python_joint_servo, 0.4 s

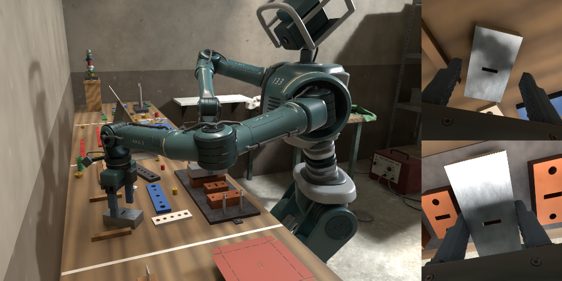R joints 107 8 -114 110 -81 64 74, 336 24 927, 1 2 -100, 40 -92 -1, 53. L joints 78 38 -83 72 82 -87 20, 562 258 900, 0 -1 -100, -23 -97 1, 71. Torso joints 403. Base. Camera 287 1046 1344, 4 -95 -30, -100 -4 1
right.servo_j([1.862, 0.136, -1.981, 1.926, -1.418, 1.119, 1.284])
right.gripper.move(0.053)
left.servo_j([1.368, 0.669, -1.452, 1.250, 1.430, -1.512, 0.347])
left.gripper.move(0.071)
torso.move(0.403)
base.move(0.000, 0.000, 0.000)

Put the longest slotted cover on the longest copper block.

right.servo_j([1.842, 0.133, -2.002, 1.925, -1.434, 1.111, 1.292])
right.gripper.move(0.043)
left.servo_j([1.322, 0.666, -1.461, 1.238, 1.401, -1.461, 0.342])
